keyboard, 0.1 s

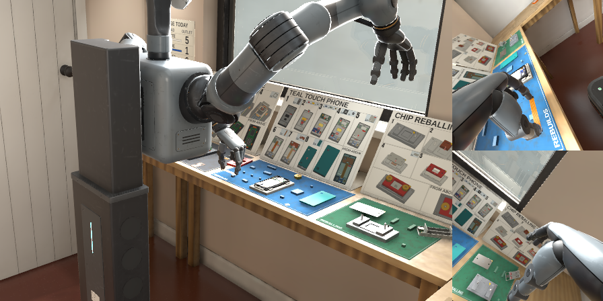R 422 230 1315, 0 100 1, 75 -1 66, 96, tips 17 -13 122, 29 106 123, 6 107 125, -18 107 121. L 35 628 1684, 1 100 1, -79 1 61, 33, tips 17 -11 124, 26 -78 125, 6 -44 67, -13 -41 59. Base. Camera 667, 1 32 95, 100 -3 0

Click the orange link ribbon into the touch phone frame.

L> d2 r1 q1 x15
